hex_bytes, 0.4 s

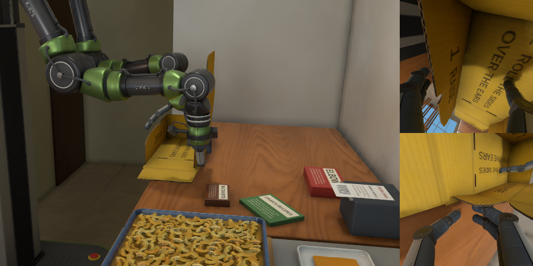R 24 372 1124, 13 74 66, 8 -67 74, 20, tips 0 -19 146, 12 19 147, -12 18 147. L -92 374 1349, -35 90 -27, 94 35 -3, 126, tips 0 78 144, 12 -74 147, -12 -74 146. Base. Camera 419, 1 26 96, 100 -3 0

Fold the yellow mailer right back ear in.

A3592D8EB812780801D558008008008008008008008008007FD7FB8018008008000008007ED80E800800800800800800800800800
